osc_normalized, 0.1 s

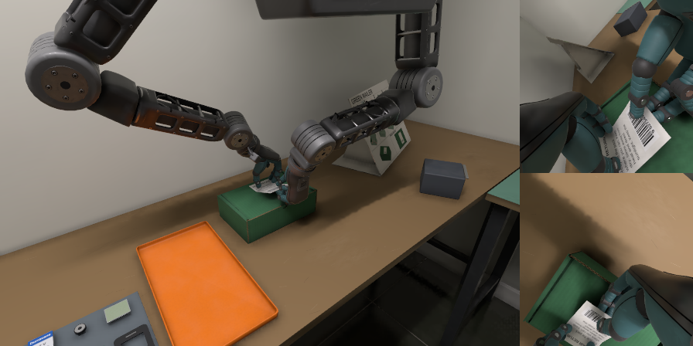R 121 61 105, 90 5 -43, -43 -3 -90, 5, tips 15 37 124, 24 57 125, 7 57 125, -10 43 56. L 200 60 90, 20 0 -98, -12 99 -2, 37, tips 15 -21 124, 23 -72 125, 6 -74 125, -10 -41 66. Base. Camera -447 462 513, 76 -45 -46, -53 -85 -4

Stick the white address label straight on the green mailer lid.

[0.000, 0.000, 0.000, 0.000, 0.000, 0.000, 0.73, 0.000, -0.012, 0.000, 0.000, 0.012, 0.000, -0.001, 0.021, 0.000, 0.000, -0.003, 0.016, 0.000, 0.000, 0.000, 0.000, 0.000, 0.000, 0.18, 0.000, 0.000, 0.000, 0.000, -0.007, 0.000, 0.000, 0.000, 0.000, 0.000, 0.000, 0.000, 0.000, 0.000, 0.000]
